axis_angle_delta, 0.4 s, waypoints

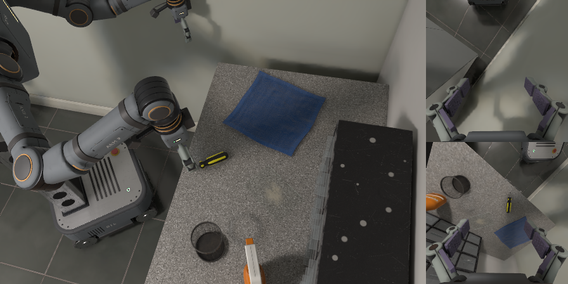R 427 -565 1141, 10 4 -99, 3 100 4, 106. L 623 75 873, 0 0 -100, 0 100 0, 106. Camera 384 -1047 1949, 12 50 -86, 91 -40 -11

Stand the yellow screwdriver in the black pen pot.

right position: 9.2 5.5 -16.6; rotation: -0.12 0.96 0.26 1.8; gripper: 10.6
left position: 0.0 0.1 0.0
